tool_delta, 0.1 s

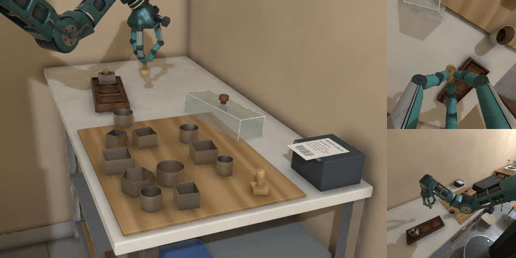R -139 389 1409, 1 100 0, -95 0 -32, 13, tips 0 -15 152, 12 7 152, -13 8 152. Camera 541, 1 40 91, 100 -2 0

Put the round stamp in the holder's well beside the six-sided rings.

R458539499499499493487t500506498i491495496m509496496
